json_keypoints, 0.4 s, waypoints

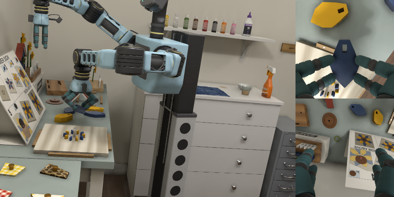R 545 -163 1152, 0 0 -100, 0 100 0, 112, tips 19 -66 131, 19 66 131, -19 66 131, -19 -66 131. L 398 105 926, 1 -1 -100, -99 -16 -1, 31, tips 19 23 109, 19 -24 110, -19 -24 109, -19 23 109. Base. Camera 632 1396 1355, -37 -89 -26, -93 35 12
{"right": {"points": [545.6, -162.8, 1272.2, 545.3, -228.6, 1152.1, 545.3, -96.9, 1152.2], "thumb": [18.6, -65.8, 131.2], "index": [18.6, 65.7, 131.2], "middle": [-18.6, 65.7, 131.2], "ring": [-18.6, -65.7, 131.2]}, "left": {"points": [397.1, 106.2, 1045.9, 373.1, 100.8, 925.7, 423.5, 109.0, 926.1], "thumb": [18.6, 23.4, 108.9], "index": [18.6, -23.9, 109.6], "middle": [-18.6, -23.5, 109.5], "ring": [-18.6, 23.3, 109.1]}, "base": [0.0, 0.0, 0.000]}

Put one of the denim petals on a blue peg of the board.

{"right": {"points": [545.5, -162.0, 1272.3, 545.2, -227.9, 1152.4, 545.2, -96.2, 1152.3]}, "left": {"points": [388.7, 273.7, 1038.0, 374.4, 261.8, 918.1, 403.2, 284.2, 918.0], "thumb": [18.6, 17.7, 106.2], "index": [18.6, -15.7, 105.8], "middle": [-18.6, -15.3, 105.6], "ring": [-18.6, 15.6, 105.4]}}
